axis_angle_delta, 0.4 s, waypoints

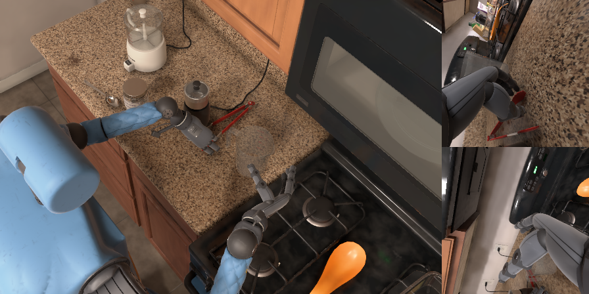R 536 -186 330, 55 82 15, 81 -47 -36, 96, tips 17 -13 122, 29 106 123, 6 107 125, -18 107 121. L 589 140 23, 46 7 -88, -15 99 0, 36, tips 17 -21 123, 26 -73 125, 6 -73 124, -13 -40 67. Camera -52 -607 1484, 38 40 -83, 77 -64 4

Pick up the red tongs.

right position: 0.1 -0.1 -0.1; rotation: -0.27 -0.13 -0.95 0.3
left position: 0.0 0.0 0.0; rotation: -0.07 -0.27 0.96 0.5; gripper: 2.3; thumb: 0.0 -0.6 0.0; index: 0.0 0.8 0.0; middle: 0.0 0.8 0.0; ring: 0.0 0.0 0.0
